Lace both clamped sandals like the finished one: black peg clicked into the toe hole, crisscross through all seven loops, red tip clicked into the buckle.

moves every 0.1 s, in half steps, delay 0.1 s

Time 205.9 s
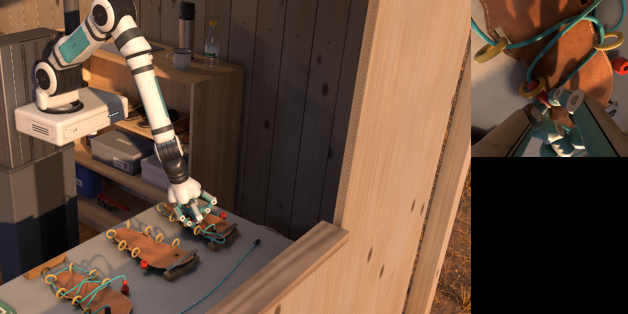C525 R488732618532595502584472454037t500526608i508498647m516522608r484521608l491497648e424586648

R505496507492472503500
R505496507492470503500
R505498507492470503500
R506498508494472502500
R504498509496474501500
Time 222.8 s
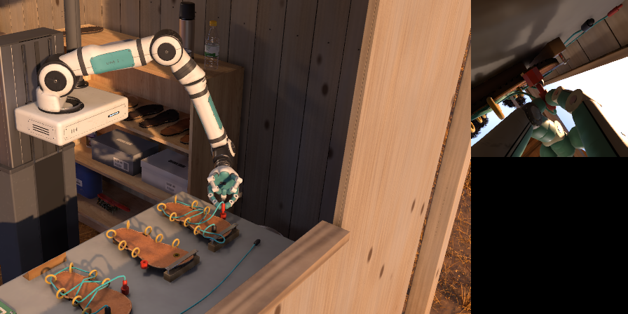C525 R510728639504530405503404471037t500526607i507497647m516522608r484522608l488497650e457620694

R497504500
hold
hold
Rt500499499i502499500l502499499
Rt500499500i503499501l497496500
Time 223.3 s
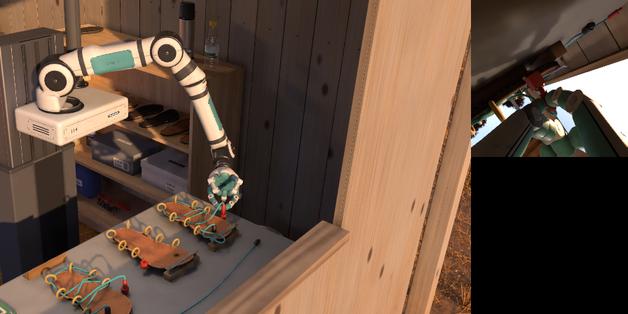C525 R510729639505529405503404471037t500525606i507497647m516522608r484522608l487498650e457621694

Ri503499501l498494500
Rt500500501i503498500
Rt500500501i503499500l497499500
R497498500t500500502i504499500l496501500
Rt500500503i504499500l496501500
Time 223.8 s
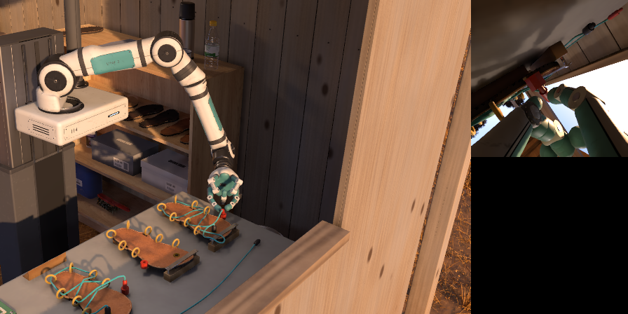C525 R510729639505529405503404471036t500525607i510496647m516522608r484522608l485492649e457621694

Rt500500502i504499500l497501500
Rt500500499l499501499
Rl501501499
Rt500500498l502501499
Rl502501498
hold
R497496500504502499500t500500503
